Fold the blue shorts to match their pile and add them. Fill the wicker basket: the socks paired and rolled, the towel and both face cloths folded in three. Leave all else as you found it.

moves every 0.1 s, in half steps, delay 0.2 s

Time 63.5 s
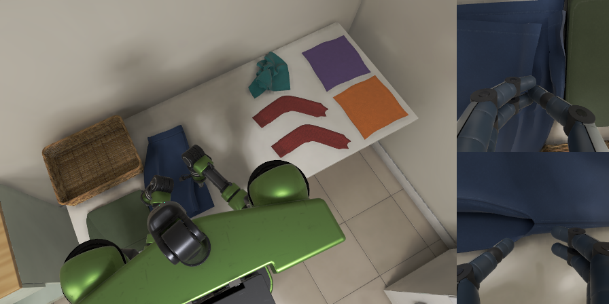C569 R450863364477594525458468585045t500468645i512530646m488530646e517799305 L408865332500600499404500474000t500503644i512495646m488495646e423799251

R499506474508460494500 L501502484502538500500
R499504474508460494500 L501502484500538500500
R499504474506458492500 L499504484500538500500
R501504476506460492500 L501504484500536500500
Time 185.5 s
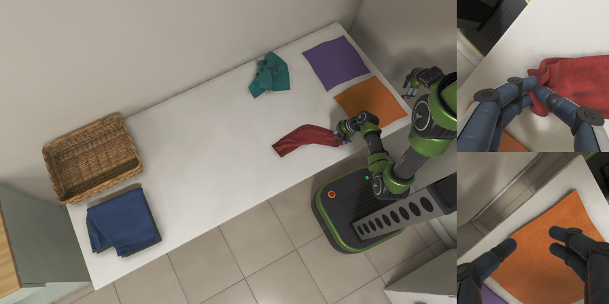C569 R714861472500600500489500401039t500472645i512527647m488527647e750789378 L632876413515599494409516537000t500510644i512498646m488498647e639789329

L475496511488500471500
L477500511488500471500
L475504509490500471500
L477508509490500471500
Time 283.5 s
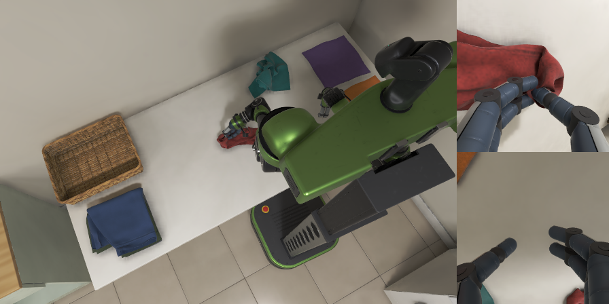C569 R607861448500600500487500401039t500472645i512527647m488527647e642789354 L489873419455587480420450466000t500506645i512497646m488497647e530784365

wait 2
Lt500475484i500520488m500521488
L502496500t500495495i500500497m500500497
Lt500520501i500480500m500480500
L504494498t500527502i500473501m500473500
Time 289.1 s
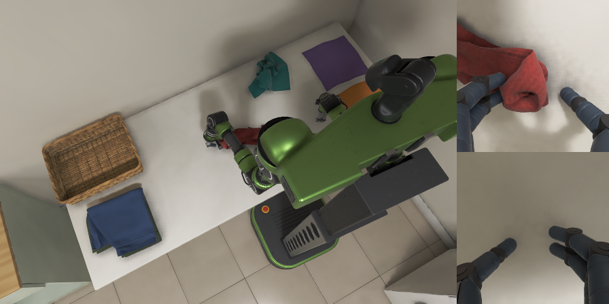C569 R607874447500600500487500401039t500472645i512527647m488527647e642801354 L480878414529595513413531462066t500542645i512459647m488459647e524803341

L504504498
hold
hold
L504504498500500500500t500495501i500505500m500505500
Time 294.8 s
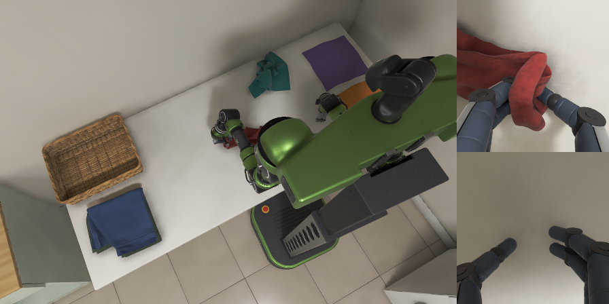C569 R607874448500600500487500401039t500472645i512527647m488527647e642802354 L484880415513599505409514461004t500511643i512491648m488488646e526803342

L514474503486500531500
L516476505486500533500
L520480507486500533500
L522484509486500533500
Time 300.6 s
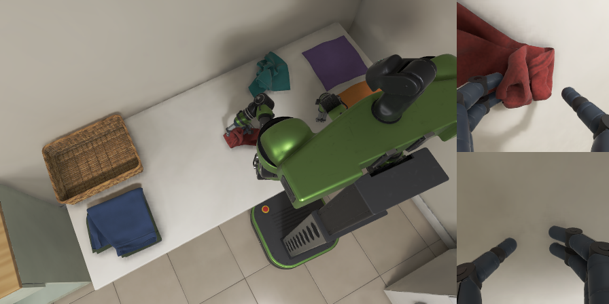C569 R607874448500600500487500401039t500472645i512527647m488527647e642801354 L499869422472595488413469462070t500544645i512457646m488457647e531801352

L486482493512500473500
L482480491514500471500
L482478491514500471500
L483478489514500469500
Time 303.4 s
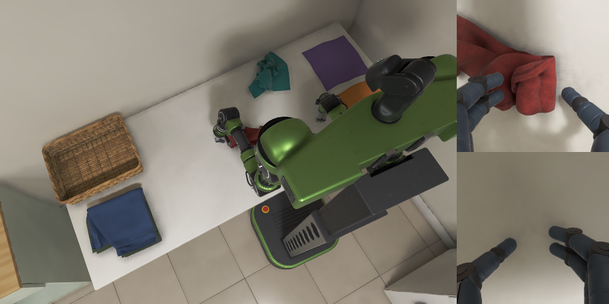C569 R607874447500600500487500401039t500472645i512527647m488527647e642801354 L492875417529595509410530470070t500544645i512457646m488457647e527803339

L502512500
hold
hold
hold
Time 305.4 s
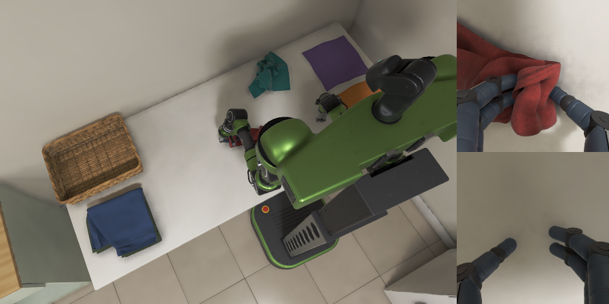C569 R607874447500600500487500401039t500472645i512527647m488527647e642801354 L494881418518598507407519469034t500527645i512475647m488476647e527803340

L508506498t500495500i500505500m500506500
L506506498t500495500i500505500m500506500
L506506498i500505500m500506499
L506506498t500496500i500505500m500507499
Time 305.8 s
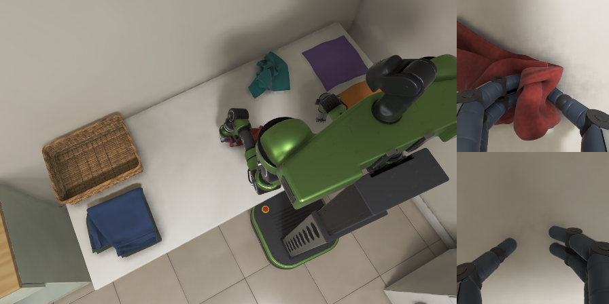C569 R607874447500600500487500401039t500472645i512527647m488527647e642801354 L495881418517598506407518469024t500522645i512480647m488482647e528803340

L508506498t500496501i500506500
L508506498i500506500m500506500
L506506498500500500500t500496501i500506500m500506500
Lt500495500i500506500m500506500
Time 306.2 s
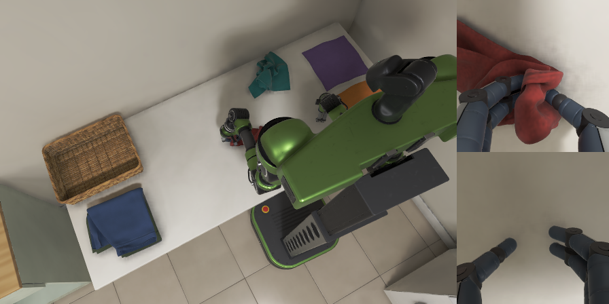C569 R607874447500600500487500401039t500472645i512527647m488527647e642801354 L496882418518598506407519469014t500517645i512485647m488487647e528803340

Lt500494499i500507499m500507499
Lt500499499i500508499m500503499
Lt500497499i500504498m500504498
Lt500485494i500512495m500513495
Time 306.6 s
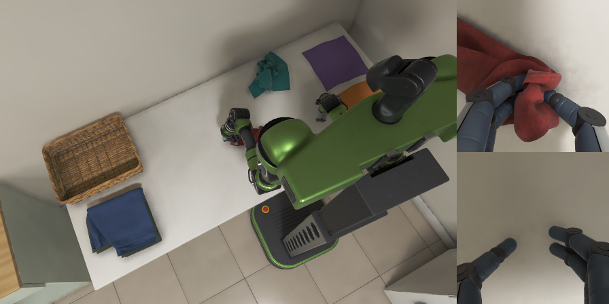C569 R607874447500600500487500401039t500472645i512527647m488527647e642801354 L497881419518598506407519469008t500516646i512490648m488490648e528803340

Lt500474487i500520490m500521490
Lt500468481i500526486m500527486
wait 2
L500500498498500504500
L500492498498500508500
L502482498495500516500
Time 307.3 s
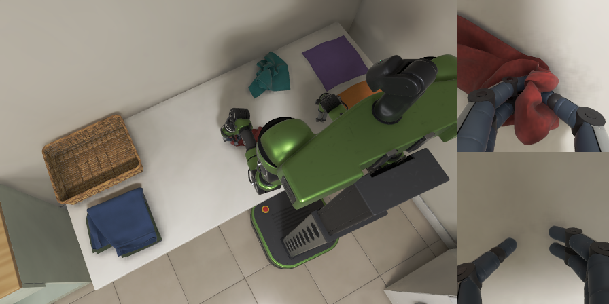C569 R607874447500600500487500401039t500472645i512527647m488527647e642801354 L497882418518598506407519469002t500512645i512492646m488492646e528803340

L506472498493500520500i500524487
L508466500491500526500
L510464501490500530500
L512466503490502532500
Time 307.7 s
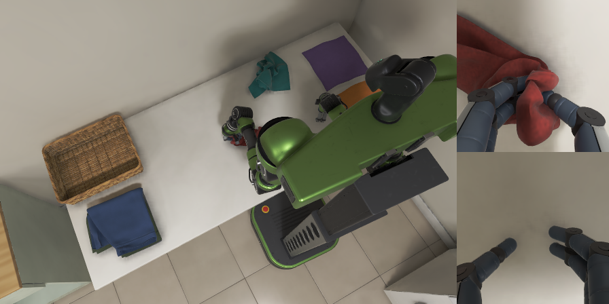C569 R607874448500600500487500401039t500472645i512527647m488527647e642802354 L497879418511599503406511469002t500512645i512492646m488493646e528803340

L514468503490502532500
L516472503490502530500
L518478503490502530500
L520488503490502530500
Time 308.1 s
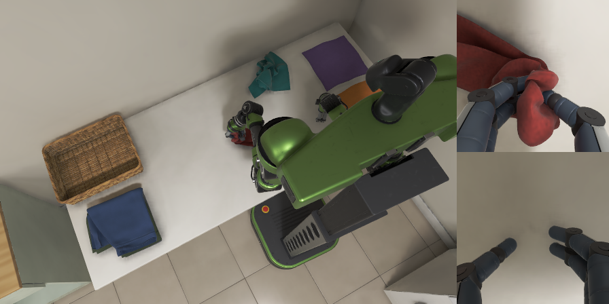C569 R607873447500600500487500401039t500472645i512527647m488527647e642801354 L498873419492600498405492470002t500512645i512492646m488493646e530803341

L522494505490502532500
L526498505490504532500
L528500506490504532500
L528500506490504530500
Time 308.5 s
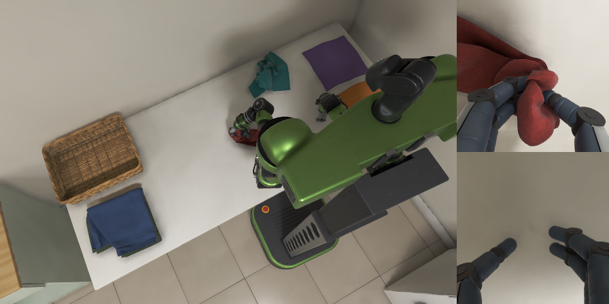C569 R607874447500600500487500401039t500472645i512527647m488527647e642801354 L501870420474596492408473472002t500512645i512493646m488494646e531803345

L526502505490504530500
L522506503490502528500
L520510503493502526500
L514510503495500520500
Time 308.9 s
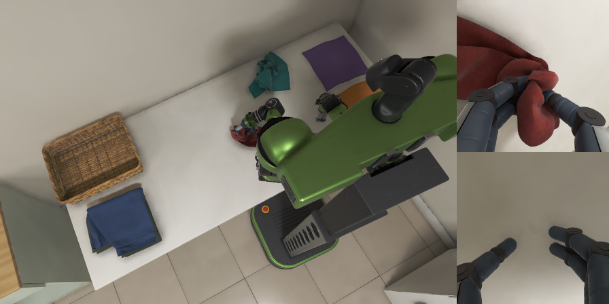C569 R607874448500600500487500401039t500472645i512527647m488527647e642801354 L505870421456589488414454476002t500512645i512493646m488494646e534801351

L510508501497500514500
L504506498498500508500
hold
hold
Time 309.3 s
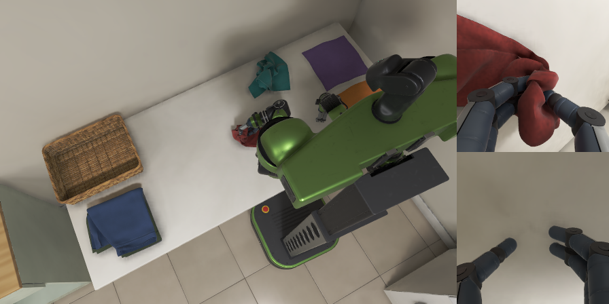C569 R607874448500600500487500401039t500472645i512527647m488527647e642801354 L508872422444582484421442479001t500512645i512493646m488494646e537799357

hold
L500496498500500498500t500471482i500522488m500523487
L498492498502500494500t500486493i500507497m500507496
L498492498502500492500t500519502i500475503m500475503
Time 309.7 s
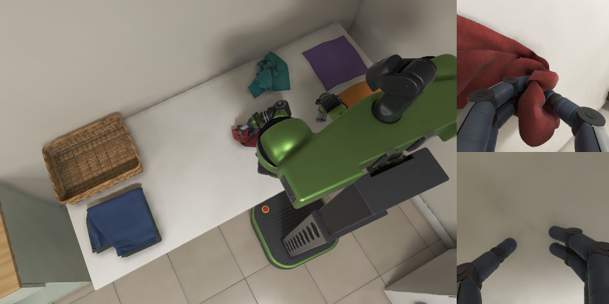C569 R607874447500600500487500401039t500472645i512527647m488527647e642801354 L508872422443581484422441479001t500512645i512493645m488494646e537799359

L500492498505500490500t500540502i500455502m500452501
L502494498505500488500t500548500i500457501m500453500
L502494498505500486500t500531498i500469498
L500496498503500484500t500512498i500486498
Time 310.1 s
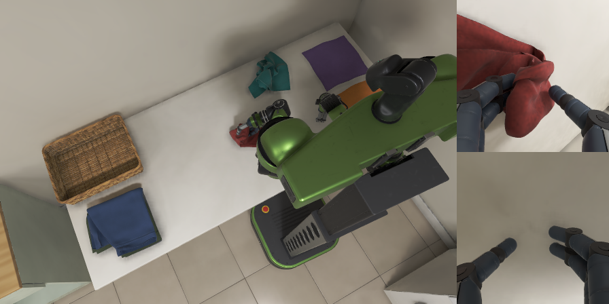C569 R607874448500600500487500401039t500472645i512527647m488527647e642801354 L508871422447584486419445478057t500538648i512464649m488464649e537800356

L500496500505500484500
L500496498505500480500
L500494498505500478500
L500492498507500476500
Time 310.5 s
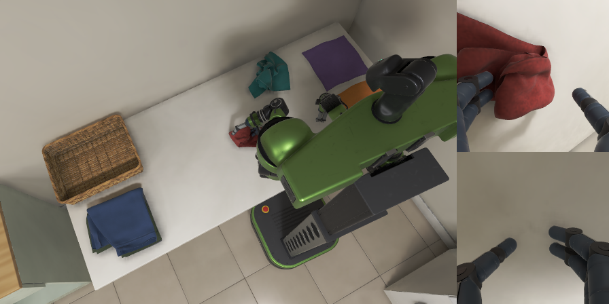C569 R607874448500600500487500401039t500472645i512527647m488527647e642801354 L508871422456589488414454477097t500558645i512444647m488443647e535801353

L498492498507500476500
L498492496507500476500
L498490498507500476500
L496488498507500476500
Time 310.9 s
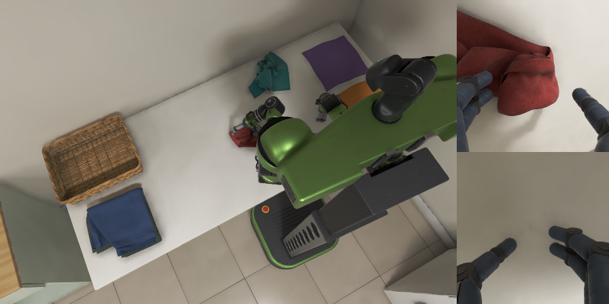C569 R607874448500600500487500401039t500472645i512527647m488527647e642801354 L509870422469595491409468475097t500558645i512444647m488443647e533802348

L496484498507500474500
L494484496507500474500
L494482496507500474500
L494482498507500476500
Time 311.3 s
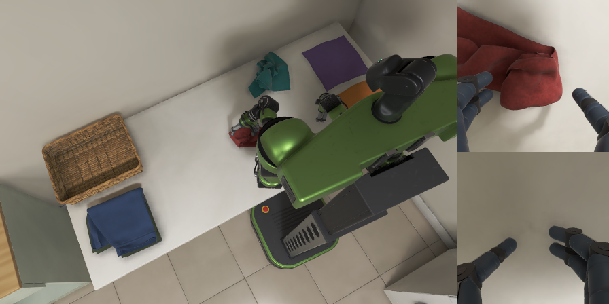C569 R607874448500600500487500401039t500472645i512527647m488527647e642801354 L508868422484599495405483474097t500558645i512444647m488443647e532803344

L494480498507500476500
L494480496505500478500
L492476496505500478500
L492476496505500478500
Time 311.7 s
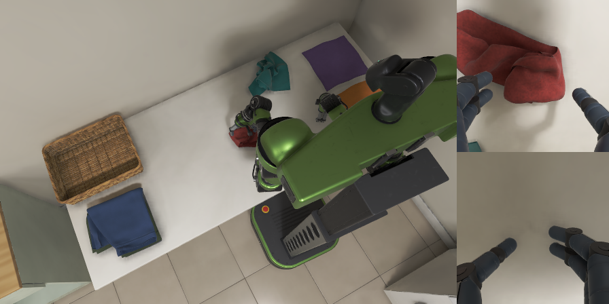C569 R607874447500600500487500401039t500472645i512527647m488527647e642801354 L508865422499600500404499474097t500558645i512444647m488443647e531803341

L492476496507500480500
L496482498
L498490498502500494500
hold
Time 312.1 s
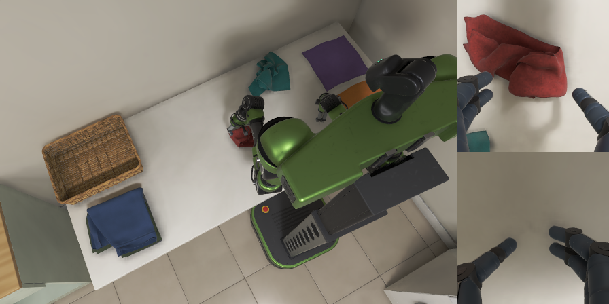C569 R607874448500600500487500401039t500472645i512527647m488527647e642801354 L507861421512599503404512474097t500558645i512444647m488443647e530803339

hold
hold
L498506496t500508500i500492500m500492500
L496516496500502500500
L494528494500504498500
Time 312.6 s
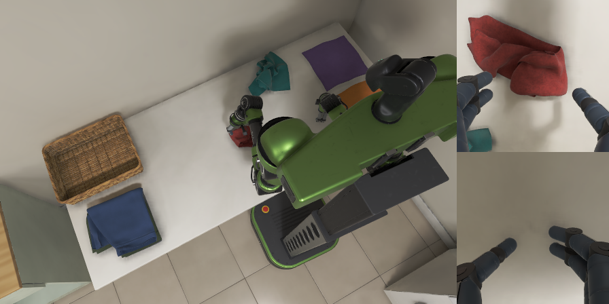C569 R607874448500600500487500401039t500472645i512527647m488527647e642801354 L506860421513599504404514474097t500558645i512444647m488443647e530804339

L494538494500506498500
L494542494502508498500
L496544494
L498544496502504498500
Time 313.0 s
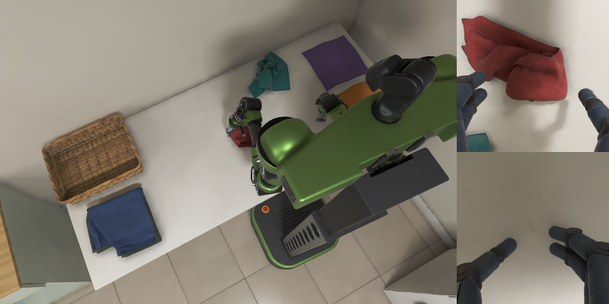C569 R607874447500600500487500401039t500472645i512527647m488527647e642801354 L506864421514599503404514476113t500566645i512436647m488436647e530804338

L498546496
L500546498500500500500
L500544498
L500536498
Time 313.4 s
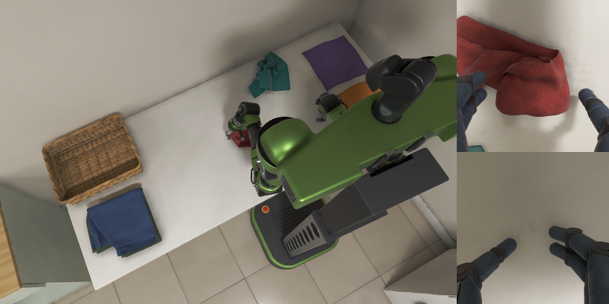C569 R607874447500600500487500401039t500472645i512527647m488527647e642801354 L505873420515599503404516479113t500566645i512436647m488435647e529804338

L500528498
hold
L500506498
hold
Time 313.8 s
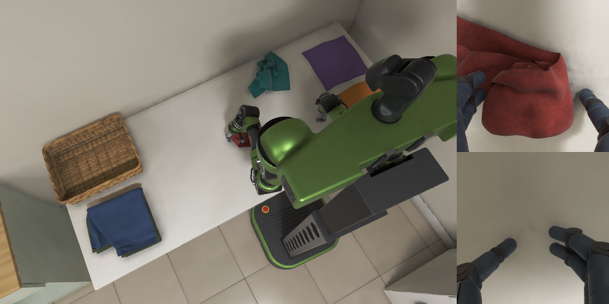C569 R607874448500600500487500401039t500472645i512527647m488527647e642801354 L505880420515599503404515479113t500566645i512436647m488435647e529803339

hold
L502504500500500504500t500495500i500504500m500505500
L504506500500500508500
L506508500497500510500t500494500i500504500m500505500
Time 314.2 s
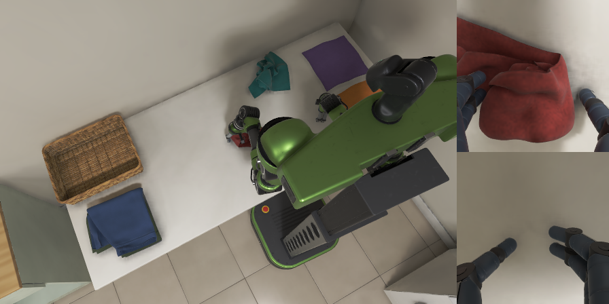C569 R607874447500600500487500401039t500472645i512527647m488527647e642801354 L505880420514599503403515479113t500566645i512436647m488435647e529803339

L508508498497502510500t500494501i500504500m500505500
L508506498t500494501i500504500m500505500
L508504498500500504500t500494501i500504500m500505500
Lt500494500i500504500m500505500
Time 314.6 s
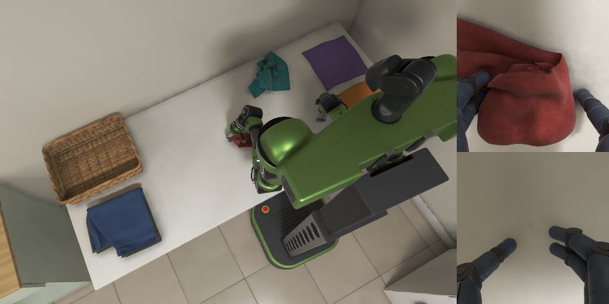C569 R607874448500600500487500401039t500472645i512527647m488527647e642801354 L505881420508600502403509479104t500562645i512441647m488441647e530803340

L504504500i500504500m500505500
L504502500t500494500i500504500m500505500
Lt500493501i500504500m500505500
L506502498t500493501i500505500m500505500
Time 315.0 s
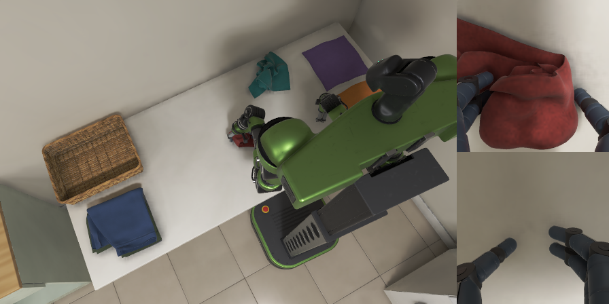C569 R607874447500600500487500401039t500472645i512527647m488527647e642801354 L506882420506600502403506479094t500558645i512445647m488447646e530803340

Lt500493501i500505500m500505500
L506504498i500505500m500505500
Lt500494500i500505500m500505500
L506504498500500496500i500505500m500505500
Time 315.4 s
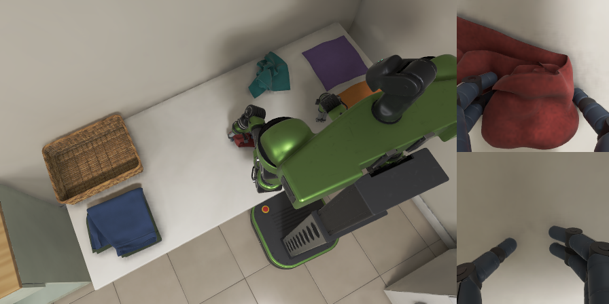C569 R607874447500600500487500401039t500472645i512527647m488527647e642801354 L507882421506600502402506479086t500554645i512450647m488453646e530803340

L506502498t500494500i500505500m500505500
L506502498t500494500i500505500m500505500
L506504498t500493501i500505500m500505500
L506504498500500496500i500505500m500505500
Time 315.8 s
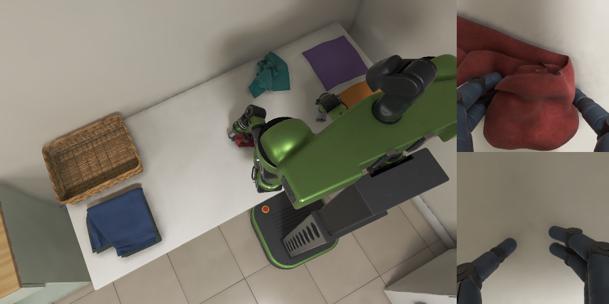C569 R607874447500600500487500401039t500472645i512527647m488527647e642801354 L507882421506600502403506479078t500551645i512455647m488458646e530803341

L508504498t500494501i500505500m500505500
L508504498500500494500i500505500m500505500
L508504498i500505500m500505500
L506504498500500494500i500505500m500505500
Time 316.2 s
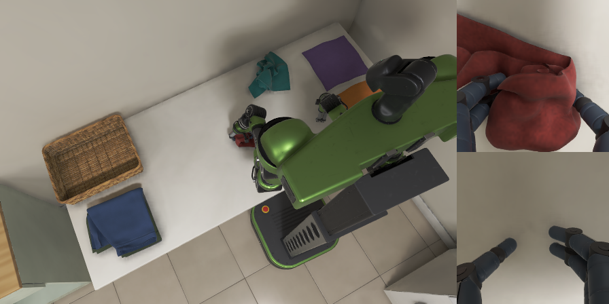C569 R607874447500600500487500401039t500472645i512527647m488527647e642801354 L508882421506600502403506478070t500549645i512460647m488463646e530803341

L508506498500500494500i500505500m500505500
L508506498502500492500i500505500m500505500
Lt500499500i500505500m500505500
L506506496i500505500m500505500
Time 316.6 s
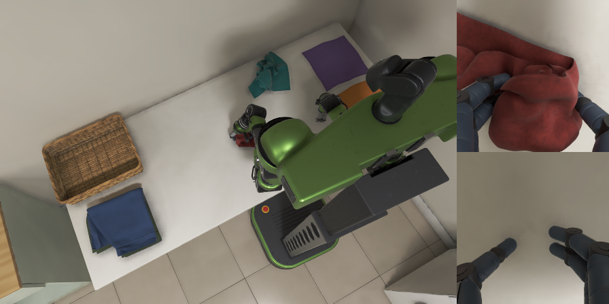C569 R607874447500600500487500401039t500472645i512527647m488527647e642801354 L509881421508600502403508478064t500549645i512466647m488469647e530803341

L506506498500502492500t500499500i500505500m500505500
L506506498i500505500m500505500
L506506498500500492500t500498501i500505500m500505500
L506508498502500492500t500498501i500505500m500505500
